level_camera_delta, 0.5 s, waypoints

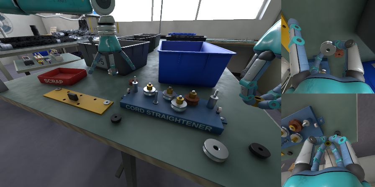R 216 111 156, -1 100 0, 5 0 -100, 10, tips 0 -12 122, 11 0 122, 0 12 122, -13 0 123. L -111 149 407, 1 100 -1, -27 1 96, 32, tips 0 24 122, 86 0 117, 0 -22 122, -84 0 118. Base. Head 22 32. Camera 213, 0 54 84, 100 0 0

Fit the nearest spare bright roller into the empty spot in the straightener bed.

R500500500500500500490t499521486i472498479m497472480r530498477 L575459423500533500485t500479490i500500500m500530482r509500504 B500500500
